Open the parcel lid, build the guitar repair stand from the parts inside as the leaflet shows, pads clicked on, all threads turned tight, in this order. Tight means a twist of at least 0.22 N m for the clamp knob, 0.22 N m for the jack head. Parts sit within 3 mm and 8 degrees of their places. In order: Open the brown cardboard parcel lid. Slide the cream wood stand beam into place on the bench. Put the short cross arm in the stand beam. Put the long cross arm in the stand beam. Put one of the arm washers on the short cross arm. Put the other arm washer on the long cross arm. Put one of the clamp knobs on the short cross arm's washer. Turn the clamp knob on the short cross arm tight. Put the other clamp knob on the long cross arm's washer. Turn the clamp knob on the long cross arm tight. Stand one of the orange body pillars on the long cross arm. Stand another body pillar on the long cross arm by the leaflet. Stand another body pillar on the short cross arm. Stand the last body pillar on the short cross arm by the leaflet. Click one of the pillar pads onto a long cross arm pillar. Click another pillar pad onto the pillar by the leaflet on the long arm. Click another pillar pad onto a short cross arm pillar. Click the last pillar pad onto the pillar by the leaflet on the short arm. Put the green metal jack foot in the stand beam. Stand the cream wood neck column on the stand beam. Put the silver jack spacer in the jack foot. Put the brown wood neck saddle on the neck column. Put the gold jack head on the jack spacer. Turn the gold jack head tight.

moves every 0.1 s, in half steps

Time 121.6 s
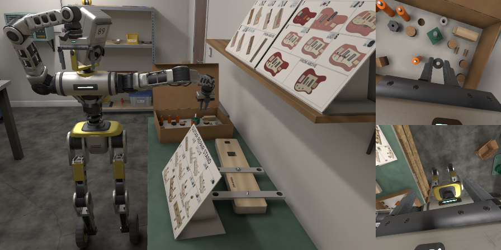C525 R385571536500600500401500487110e318536553 L532657647492595530597500526024e495584576

L525484457500498500500
L513492477
hold
hold
hold
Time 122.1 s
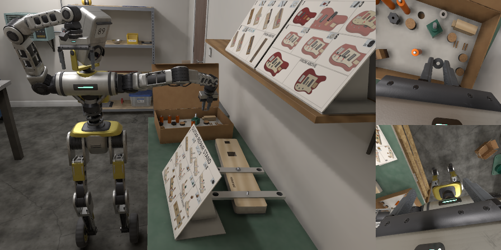C525 R385571536500600500401500487110e318536553 L534656643492595530597500526024e494584573

B502500500
B508500500
B516500500
L501498497 B525500499
B533500499
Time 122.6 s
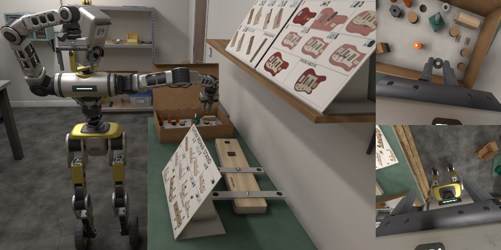C525 R386571528500600500401500487110e319536547 L535655635492595530597500526024e495584567

B540500499
B547500500
B553500499
B558500499
B562500499
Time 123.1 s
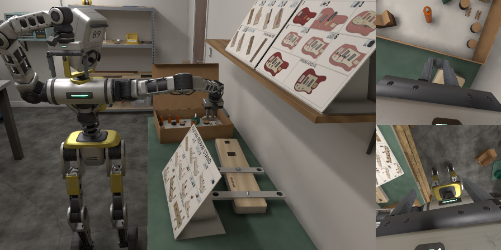C525 R389571500500600500401500487110e322536521 L539655607492595530597500526024e498584540

B566500499
B568500499
B570500499
B571500499
B570500498
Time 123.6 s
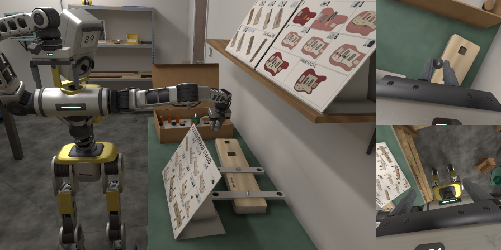C525 R394571462500600500401500488110e326536484 L544655568492595530597500525024e503584503

B568500498
B566500499
B563500499
B558500499
B553500499
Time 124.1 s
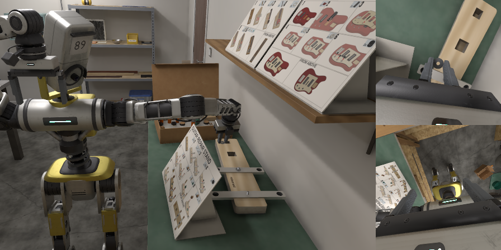C525 R398571428500600500401500488110e331536450 L548655533492595530597500525024e507584467

B547500499
B540500499
B532500500
B525500500
B517500500
